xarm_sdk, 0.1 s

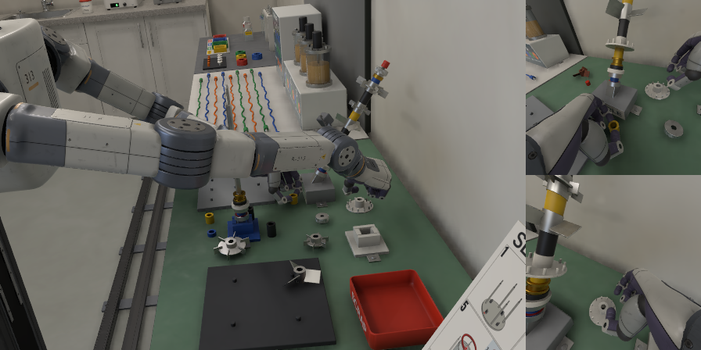R 753 56 46, -7 45 -89, 99 16 0, 15, tips 17 26 106, 17 68 107, 6 44 74, -10 40 66, -22 39 60. L 600 117 11, 35 -29 -89, -64 -77 0, 6, tips 18 -31 107, 18 -61 108, 6 -43 67, -10 -40 59, -21 -40 54. Camera 491 -976 612, 3 90 -43, 99 -8 -9
right.set_servo_cartesian([752.5, 55.9, 46.3, 180.0, -27.1, 99.2])
right.set_gripper_position(129)
right.move_thumb(17.5, 26.3, 106.1)
right.move_index(17.3, 67.8, 107.4)
right.move_middle(6.3, 43.8, 74.2)
right.move_ring(-10.2, 40.4, 66.2)
right.move_little(-21.8, 39.1, 60.0)
left.set_servo_cartesian([599.6, 116.6, 11.4, 180.0, -27.0, -40.0])
left.set_gripper_position(56)
left.move_thumb(17.7, -31.0, 106.6)
left.move_index(17.8, -61.2, 108.3)
left.move_middle(6.2, -43.5, 66.7)
left.move_ring(-9.5, -39.9, 59.2)
left.move_little(-21.0, -40.1, 53.7)

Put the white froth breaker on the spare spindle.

right.set_gripper_position(130)
right.move_thumb(17.5, 26.2, 106.1)
right.move_index(17.3, 68.0, 107.5)
right.move_middle(6.3, 43.8, 74.3)
right.move_ring(-10.2, 40.4, 66.3)
right.move_little(-21.5, 39.1, 60.0)
left.set_servo_cartesian([598.8, 116.7, 30.8, 180.0, -27.0, -42.6])
left.set_gripper_position(0)
left.move_thumb(17.8, -36.5, 103.9)
left.move_index(19.0, -54.8, 105.4)
left.move_middle(6.2, -43.5, 64.2)
left.move_ring(-9.6, -40.4, 57.4)
left.move_little(-20.8, -40.1, 52.2)
